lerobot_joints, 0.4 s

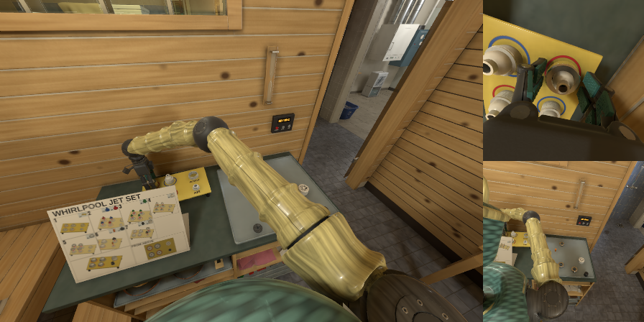R joints 98 -9 52 50 -57 -66 -40, 891 213 84, 0 0 -100, 100 0 0, 67. Torso joints 715. Base. Head -22 40. Camera 130 -33 753, 71 -28 -64, -37 -93 0
{"j1.pos": 97.8, "j2.pos": -9.3, "j3.pos": 51.8, "j4.pos": 50.3, "j5.pos": -56.5, "j6.pos": -66.3, "j7.pos": -40.4, "grip.pos": 60, "t1.pos": 714.8, "forward.pos": 0.0, "left.pos": 0.0, "turn_left.pos": 0.0, "pan.pos": -21.7, "tilt.pos": 40.0}

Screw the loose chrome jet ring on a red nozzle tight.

{"j1.pos": 97.8, "j2.pos": -9.4, "j3.pos": 51.6, "j4.pos": 50.3, "j5.pos": -56.6, "j6.pos": -66.2, "j7.pos": -40.9, "grip.pos": 45, "t1.pos": 714.9, "forward.pos": 0.0, "left.pos": 0.1, "turn_left.pos": 0.0, "pan.pos": -21.6, "tilt.pos": 40.0}
